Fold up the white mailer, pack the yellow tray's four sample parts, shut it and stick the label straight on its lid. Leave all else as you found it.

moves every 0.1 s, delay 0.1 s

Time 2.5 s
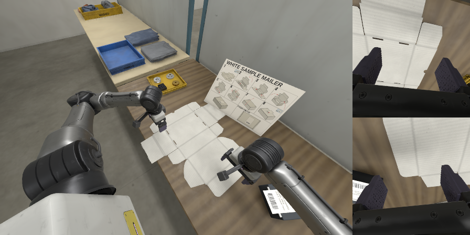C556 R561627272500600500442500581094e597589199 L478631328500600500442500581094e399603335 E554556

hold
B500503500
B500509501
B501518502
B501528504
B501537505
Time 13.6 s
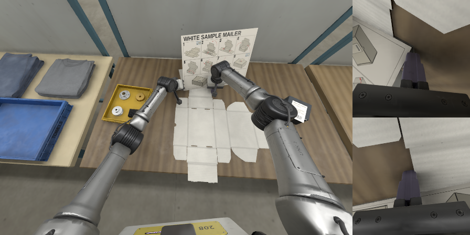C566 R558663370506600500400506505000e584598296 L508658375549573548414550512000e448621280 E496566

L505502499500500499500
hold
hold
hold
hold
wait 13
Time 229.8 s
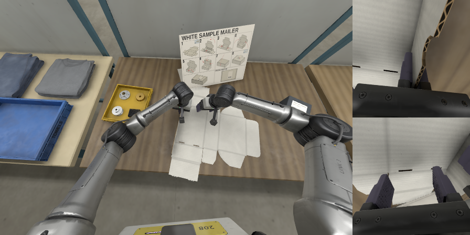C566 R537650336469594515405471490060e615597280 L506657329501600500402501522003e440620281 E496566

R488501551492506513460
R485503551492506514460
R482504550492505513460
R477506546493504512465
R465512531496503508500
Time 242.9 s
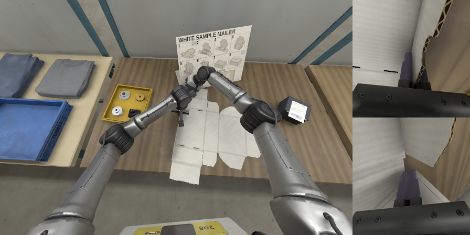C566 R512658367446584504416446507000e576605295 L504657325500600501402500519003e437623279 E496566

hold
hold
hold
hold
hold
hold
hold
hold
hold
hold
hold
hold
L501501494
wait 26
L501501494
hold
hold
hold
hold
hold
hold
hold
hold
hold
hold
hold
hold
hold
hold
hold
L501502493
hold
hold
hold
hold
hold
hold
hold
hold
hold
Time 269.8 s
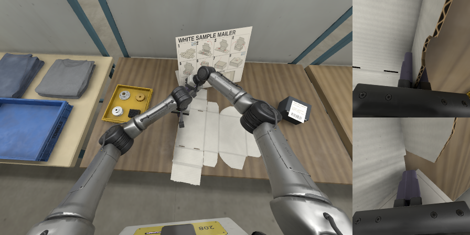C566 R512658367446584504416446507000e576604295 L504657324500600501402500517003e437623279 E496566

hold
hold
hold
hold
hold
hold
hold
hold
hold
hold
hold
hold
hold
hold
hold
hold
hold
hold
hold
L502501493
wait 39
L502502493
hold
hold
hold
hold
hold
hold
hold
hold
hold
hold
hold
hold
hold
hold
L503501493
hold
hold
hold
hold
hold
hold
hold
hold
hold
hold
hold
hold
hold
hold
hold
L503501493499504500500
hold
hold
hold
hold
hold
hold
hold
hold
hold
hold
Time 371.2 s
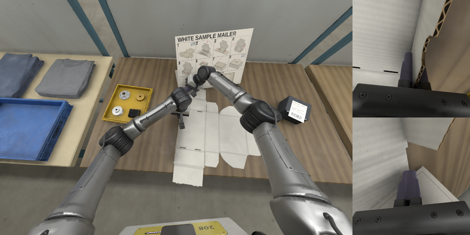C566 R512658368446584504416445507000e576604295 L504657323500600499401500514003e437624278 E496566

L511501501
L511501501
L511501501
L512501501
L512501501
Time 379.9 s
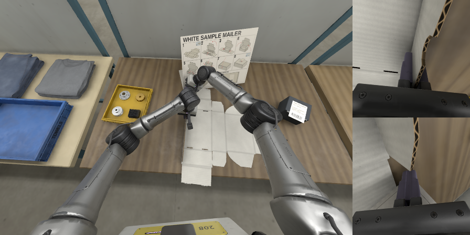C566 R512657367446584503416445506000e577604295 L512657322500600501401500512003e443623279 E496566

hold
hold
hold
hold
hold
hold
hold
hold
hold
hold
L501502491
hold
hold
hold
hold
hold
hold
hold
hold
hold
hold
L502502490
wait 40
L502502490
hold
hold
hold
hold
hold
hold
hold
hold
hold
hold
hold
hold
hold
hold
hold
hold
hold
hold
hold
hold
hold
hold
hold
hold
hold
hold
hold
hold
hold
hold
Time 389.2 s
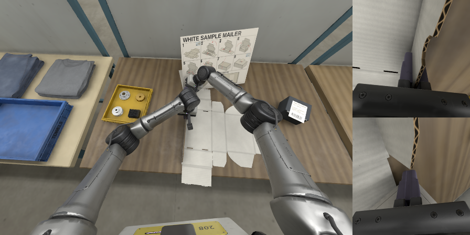C566 R512657367445584503416445506000e577604295 L512657322500600502401500511003e443623279 E496566

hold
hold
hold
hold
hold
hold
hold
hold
L502502490
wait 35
L502502490
hold
hold
hold
hold
hold
hold
hold
hold
hold
hold
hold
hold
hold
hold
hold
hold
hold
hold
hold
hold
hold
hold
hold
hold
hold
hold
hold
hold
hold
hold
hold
L502502490
hold
hold
hold
hold
hold
hold
hold
hold
hold
hold
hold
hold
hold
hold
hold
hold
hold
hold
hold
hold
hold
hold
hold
L502503490
hold
hold
hold
hold
hold
hold
L502502490
hold
hold
hold
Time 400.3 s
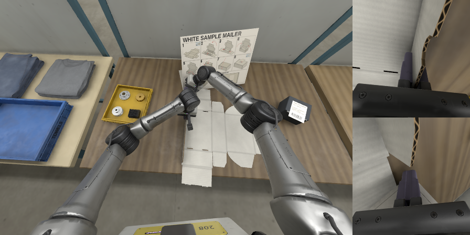C566 R512657367445584503417445506000e577604295 L512657321500600502401500511003e443624278 E496566

hold
hold
hold
hold
hold
hold
hold
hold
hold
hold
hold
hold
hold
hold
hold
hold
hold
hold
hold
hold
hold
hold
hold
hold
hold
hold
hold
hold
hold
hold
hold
L502502490
hold
hold
hold
hold
hold
hold
hold
hold
hold
hold
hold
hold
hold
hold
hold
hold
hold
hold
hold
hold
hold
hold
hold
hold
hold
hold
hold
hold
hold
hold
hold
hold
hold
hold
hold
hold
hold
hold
L503502490
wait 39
L503502490
hold
hold
hold
hold
hold
hold
hold
hold
hold
hold
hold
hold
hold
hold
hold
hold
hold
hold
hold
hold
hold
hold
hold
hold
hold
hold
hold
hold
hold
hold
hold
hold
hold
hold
L503502490
hold
hold
hold
hold
hold
hold
hold
hold
hold
hold
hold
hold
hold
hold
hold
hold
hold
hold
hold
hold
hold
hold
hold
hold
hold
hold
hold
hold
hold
L503502490
hold
hold
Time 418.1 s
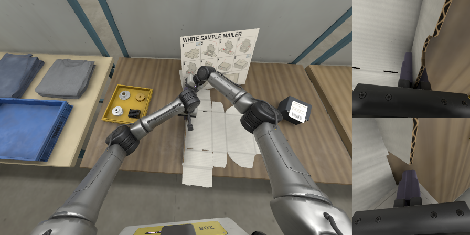C566 R512657367445584503417445506000e577604295 L512657320500600501401500511003e443624278 E496566

hold
hold
hold
hold
hold
hold
hold
hold
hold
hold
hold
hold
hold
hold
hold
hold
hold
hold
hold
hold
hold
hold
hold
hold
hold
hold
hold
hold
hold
L503502490
hold
hold
hold
hold
hold
hold
hold
hold
hold
hold
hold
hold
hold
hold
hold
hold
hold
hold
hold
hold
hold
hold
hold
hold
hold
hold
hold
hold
L503502490498503500500
hold
hold
hold
hold
hold
hold
hold
hold
hold
hold
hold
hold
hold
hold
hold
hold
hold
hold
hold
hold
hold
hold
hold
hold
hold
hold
L504502490
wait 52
L504502490
hold
hold
hold
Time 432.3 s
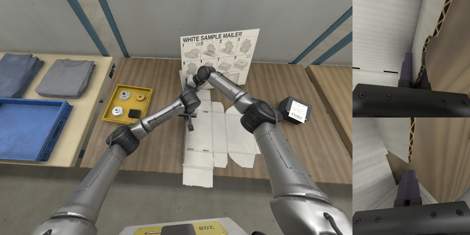C566 R512657367445584503417445506000e577604295 L512657320499600501401499510003e443624278 E496566

hold
hold
hold
hold
hold
hold
hold
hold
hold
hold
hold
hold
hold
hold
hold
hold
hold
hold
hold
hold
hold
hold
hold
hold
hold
L504502490499503499500
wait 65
L504502490498503500500
hold
hold
hold
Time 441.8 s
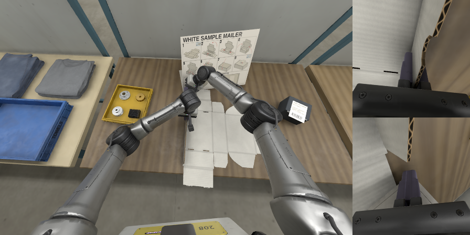C566 R512657367445584503417445506000e577604295 L512657320499600501400499510003e443624278 E496566

hold
hold
hold
hold
hold
hold
hold
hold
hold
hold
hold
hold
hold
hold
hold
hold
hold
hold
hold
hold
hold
L504502491
hold
hold
L504502491499503499500
hold
hold
hold
hold
hold
hold
hold
hold
hold
hold
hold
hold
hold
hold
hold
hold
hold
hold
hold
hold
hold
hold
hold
L504502491
hold
hold
hold
hold
hold
hold
hold
hold
L504502490
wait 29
L503502490
hold
hold
hold
hold
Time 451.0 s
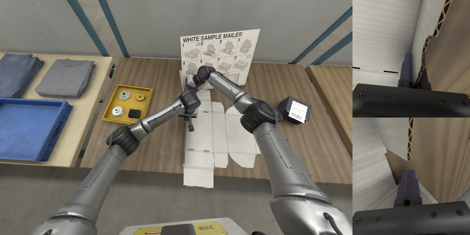C566 R512657367445584503417445506000e577604295 L512657319500600501400500509003e443624278 E496566

hold
hold
hold
hold
hold
hold
hold
hold
hold
hold
hold
hold
hold
hold
L503502490
hold
hold
hold
hold
hold
hold
hold
hold
hold
hold
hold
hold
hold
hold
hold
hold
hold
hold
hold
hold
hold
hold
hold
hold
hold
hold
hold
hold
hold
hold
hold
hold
L502502490
hold
hold
hold
hold
hold
hold
hold
hold
hold
hold
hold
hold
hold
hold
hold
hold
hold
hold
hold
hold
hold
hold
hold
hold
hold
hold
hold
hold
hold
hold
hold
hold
L502502490498504500500
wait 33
L501502490
hold
hold
hold
hold
hold
hold
L501502490499505501500
hold
hold
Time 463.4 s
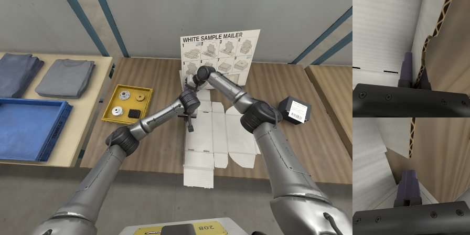C566 R512657367445584503417445506000e577604295 L512656319500600502400500509003e442625278 E496566

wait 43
L501503490
hold
hold
hold
hold
hold
hold
hold
hold
hold
hold
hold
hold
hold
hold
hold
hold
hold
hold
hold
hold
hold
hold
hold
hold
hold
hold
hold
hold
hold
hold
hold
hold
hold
L501502490
hold
hold
hold
hold
hold
hold
hold
hold
hold
hold
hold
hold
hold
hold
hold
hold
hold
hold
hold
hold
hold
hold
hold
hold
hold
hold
L501503490
hold
hold
hold
hold
hold
hold
hold
hold
hold
hold
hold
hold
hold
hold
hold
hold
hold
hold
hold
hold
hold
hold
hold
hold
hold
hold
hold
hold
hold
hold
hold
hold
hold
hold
L500502490
hold
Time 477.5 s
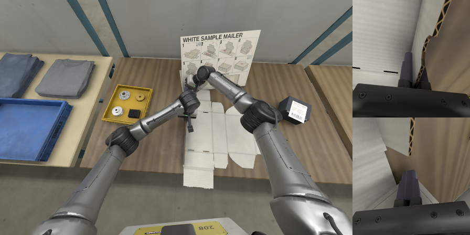C566 R512657367445584503417445506000e577604295 L512656319501600502400500510003e442625277 E496566

L501503490498505501500
hold
hold
hold
hold
hold
hold
hold
hold
hold
hold
hold
hold
L501502490
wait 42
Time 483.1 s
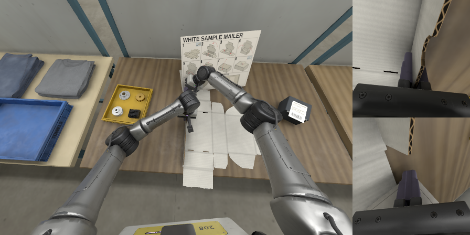C566 R512657367445584503417445506000e577604295 L512657318500600501400500510003e442625277 E496566

hold
hold
hold
hold
hold
hold
hold
hold
hold
hold
hold
hold
hold
hold
hold
hold
L501502490
hold
hold
hold
hold
hold
hold
hold
hold
hold
hold
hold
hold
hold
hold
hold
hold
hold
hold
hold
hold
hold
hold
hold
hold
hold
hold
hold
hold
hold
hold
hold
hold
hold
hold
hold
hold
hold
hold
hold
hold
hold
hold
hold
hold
L501502490
hold
hold
hold
hold
hold
hold
hold
hold
hold
hold
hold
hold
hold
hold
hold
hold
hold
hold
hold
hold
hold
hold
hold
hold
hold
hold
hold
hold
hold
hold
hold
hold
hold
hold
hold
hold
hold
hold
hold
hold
L501502490
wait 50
L501502490
hold
hold
hold
hold
hold
hold
hold
hold
hold
hold
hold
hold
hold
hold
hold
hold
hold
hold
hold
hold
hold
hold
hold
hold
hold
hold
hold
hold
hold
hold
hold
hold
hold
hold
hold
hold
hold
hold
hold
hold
L502502490
hold
hold
hold
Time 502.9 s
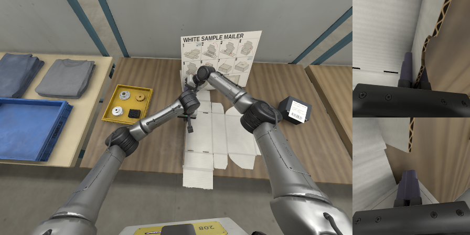C566 R512657367445584503417445506000e577604295 L512657318500600501400500510003e442625277 E496566

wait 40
L502502490
hold
hold
hold
hold
hold
hold
hold
hold
hold
hold
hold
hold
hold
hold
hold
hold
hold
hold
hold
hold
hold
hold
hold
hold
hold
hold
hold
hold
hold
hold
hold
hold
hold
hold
L503502490
hold
hold
hold
hold
hold
hold
hold
hold
hold
hold
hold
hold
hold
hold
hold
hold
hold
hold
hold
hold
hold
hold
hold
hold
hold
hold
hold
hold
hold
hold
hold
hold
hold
L503502490
hold
hold
hold
hold
hold
hold
hold
hold
hold
hold
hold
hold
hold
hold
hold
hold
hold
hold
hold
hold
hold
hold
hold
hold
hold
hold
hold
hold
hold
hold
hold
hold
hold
L503502490
hold
hold
hold
hold
hold
hold
hold
hold
hold
hold
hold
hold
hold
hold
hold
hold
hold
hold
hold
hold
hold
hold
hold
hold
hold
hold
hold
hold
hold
L504502490
hold
hold
hold
hold
hold
hold
hold
L504502490499504499500
hold
hold
hold
hold
hold
hold
hold
hold
hold
hold
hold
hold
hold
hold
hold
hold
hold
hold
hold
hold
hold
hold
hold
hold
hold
L504502490
hold
hold
hold
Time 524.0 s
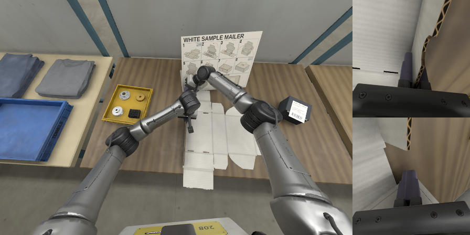C566 R512657367445584503417445506000e577604295 L512657318500600501400500509003e442625277 E496566

hold
hold
hold
hold
hold
hold
hold
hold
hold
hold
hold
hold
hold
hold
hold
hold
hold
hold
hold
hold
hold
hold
L504502490
hold
hold
hold
hold
hold
hold
hold
hold
hold
hold
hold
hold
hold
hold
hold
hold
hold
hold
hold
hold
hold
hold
L505502490
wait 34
L505502490
hold
hold
hold
hold
hold
hold
L505502490499504500500
hold
hold
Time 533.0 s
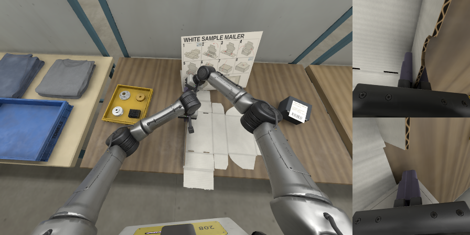C566 R512657367445584503417445506000e577604295 L512657317499600501400499509003e443625277 E496566

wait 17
L505502490
hold
hold
hold
hold
hold
hold
hold
hold
hold
hold
hold
hold
hold
hold
hold
hold
L505502490
hold
hold
hold
L505502490499503499500
hold
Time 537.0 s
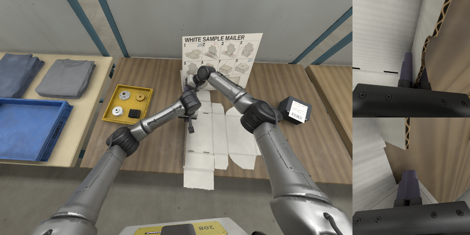C566 R512657367445584503417445506000e577604295 L512656317499600501400499509003e443625277 E496566

hold
hold
hold
hold
hold
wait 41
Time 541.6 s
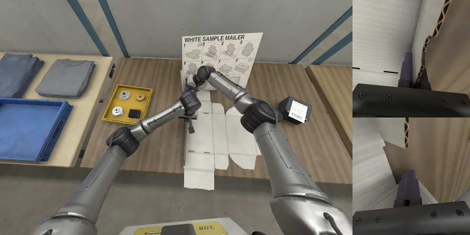C566 R512657367445584503417445506000e577604295 L512657317499600501400499509003e443625277 E496566

hold
hold
hold
hold
L505503491
hold
hold
hold
L504502491
hold
hold
hold
hold
hold
hold
hold
hold
hold
hold
hold
hold
hold
hold
hold
L504502491
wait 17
L504503491
hold
hold
hold
hold
hold
L504502491
hold
hold
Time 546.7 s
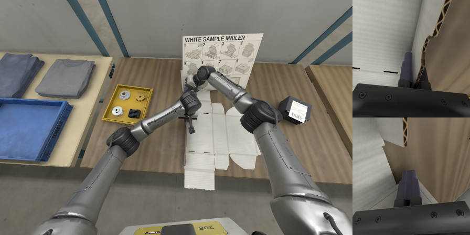C566 R512657367445584503417445506000e577604295 L513656317499600501400499508003e443625277 E496566

hold
hold
hold
hold
hold
hold
hold
hold
hold
hold
hold
hold
L504503491
hold
hold
hold
hold
hold
hold
hold
hold
hold
hold
hold
hold
L504502491
hold
hold
hold
hold
hold
hold
hold
hold
hold
L504503491
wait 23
L504503491
hold
hold
hold
hold
hold
hold
hold
L504503490
hold
hold
hold
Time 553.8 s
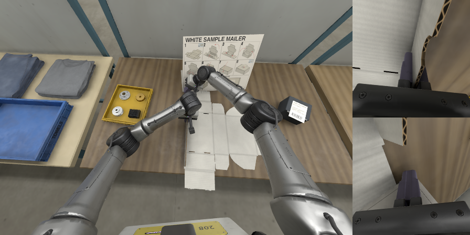C566 R512657367445584503417445506000e577604295 L513656316499600501400499508003e443626277 E496566

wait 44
L504503490
hold
hold
hold
hold
hold
hold
hold
hold
hold
hold
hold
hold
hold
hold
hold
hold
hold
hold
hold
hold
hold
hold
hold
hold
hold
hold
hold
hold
L504503491499503499500
hold
hold
hold
hold
hold
hold
hold
L504503491
hold
hold
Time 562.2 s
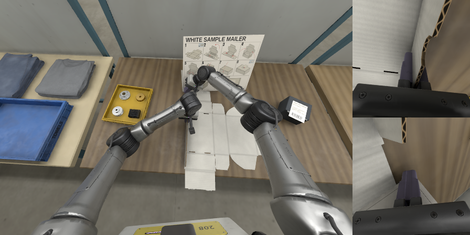C566 R512657367445584503417445506000e577604295 L513656316500600501400500508003e443626277 E496566

hold
hold
hold
hold
hold
hold
L504503491
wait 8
L504503491
hold
hold
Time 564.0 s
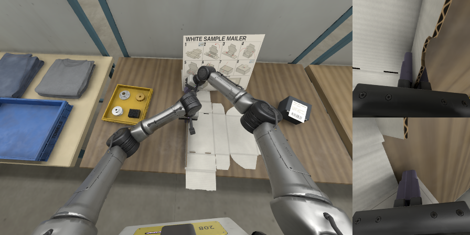C566 R512658367446584503416446507000e577604295 L513657316500600501400500507003e443626277 E496566

hold
hold
hold
hold
hold
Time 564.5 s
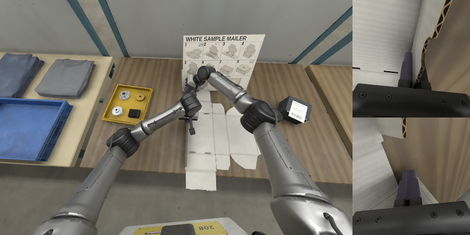C566 R512658367446584503416446507000e577604295 L513657316500600502400500507003e443626277 E496566

hold
hold
hold
hold
hold
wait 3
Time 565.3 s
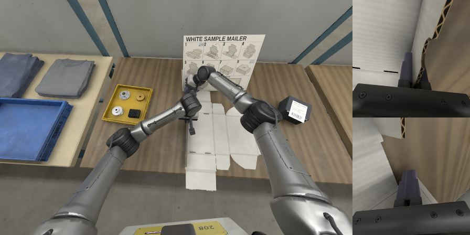C566 R512658367446584503416446507000e577604295 L513657316500600502400500507003e443626277 E496566

hold
hold
hold
hold
hold
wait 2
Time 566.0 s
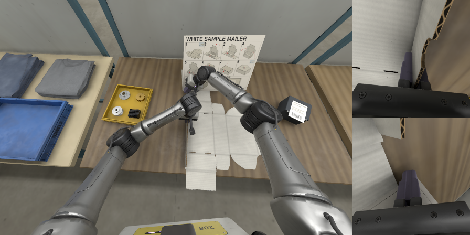C566 R512658367446584503416446507000e577604295 L513657316500600502400500507003e443626277 E496566

L503501492
hold
hold
hold
hold
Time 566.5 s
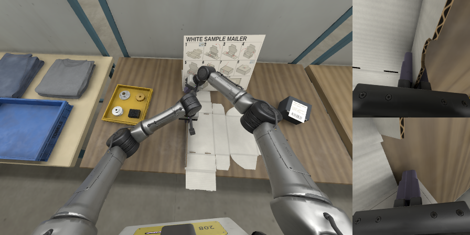C566 R512658367446584503416446507000e577604295 L513657316500600502400500507003e443626276 E496566

hold
hold
hold
hold
hold
hold
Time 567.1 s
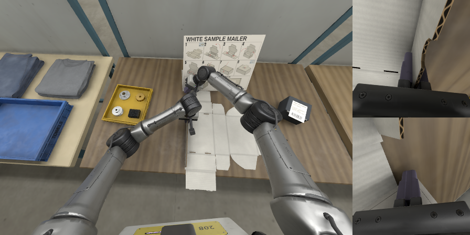C566 R512658367446584503416446507000e577604295 L513657316500600502400500507003e443626277 E496566

hold
hold
hold
hold
L503500491
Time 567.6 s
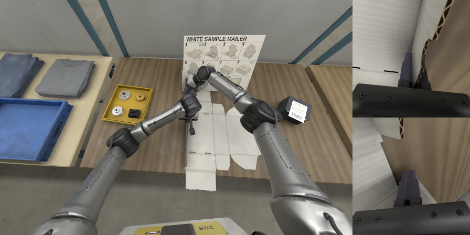C566 R512658367446584503416446507000e577604295 L513657316500600503400500507003e443626276 E496566

hold
hold
hold
hold
hold
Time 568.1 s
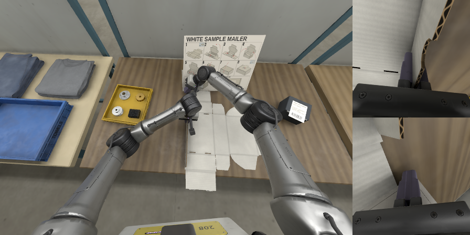C566 R512658367446584503416446507000e577604295 L513657316500600503400500508003e443626276 E496566

hold
hold
hold
hold
hold
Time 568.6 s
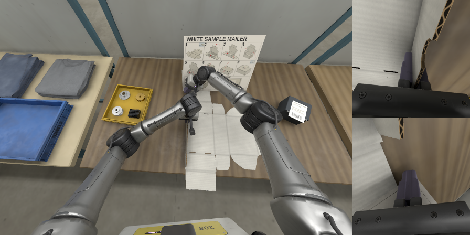C566 R512658367446584503416446507000e577604295 L513657316500600503400500508003e443626276 E496566

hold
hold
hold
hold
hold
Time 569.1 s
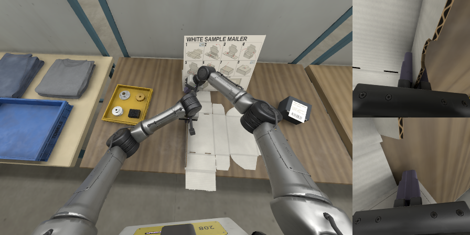C566 R512658367446584503416446507000e577604295 L513657316500600503400500508003e443626276 E496566

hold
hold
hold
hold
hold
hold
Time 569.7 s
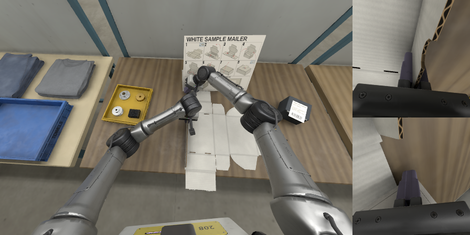C566 R512658367446584503416446507000e577604295 L513657316500600503400500508003e443626276 E496566

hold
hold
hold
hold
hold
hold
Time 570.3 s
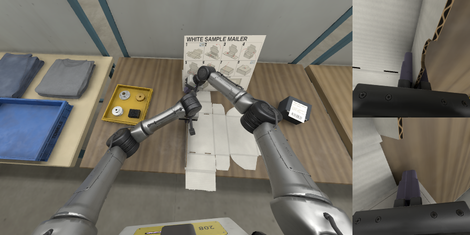C566 R512658367446584503416446507000e577604295 L513657316500600503400500508003e443626276 E496566

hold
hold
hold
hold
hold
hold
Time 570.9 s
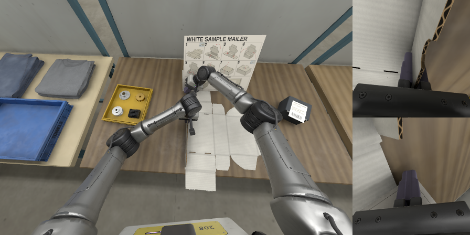C566 R512658367446584503416446507000e577604295 L513657316500600503400500508003e443626276 E496566

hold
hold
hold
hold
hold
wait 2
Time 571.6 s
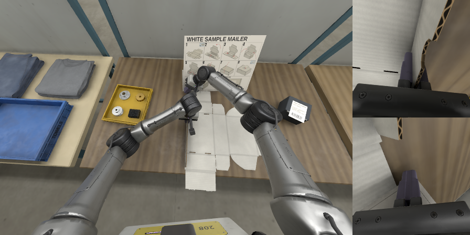C566 R512658367446584503416446507000e577604295 L513657316500600503400500508003e443626277 E496566

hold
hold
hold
L503500491
hold
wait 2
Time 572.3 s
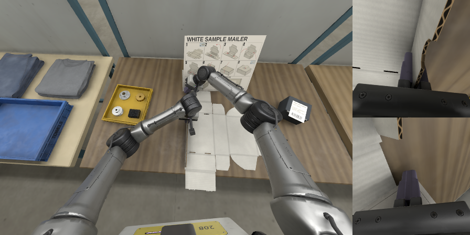C566 R512658367446584503416446507000e577604295 L513657316500600503400500508003e443626276 E496566

hold
hold
hold
hold
hold
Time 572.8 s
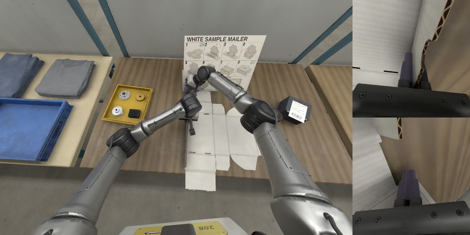C566 R512658367446584503416446507000e577604295 L513657316500600503400500508003e443626276 E496566

hold
hold
hold
hold
hold
hold
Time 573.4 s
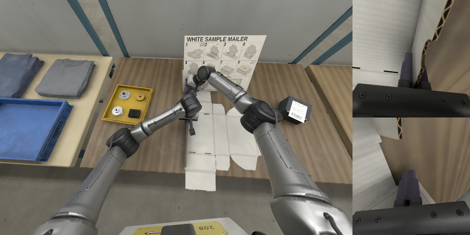C566 R512658367446584503416446507000e577604295 L513657316500600503400500508003e443626276 E496566

hold
L502501491
hold
hold
hold
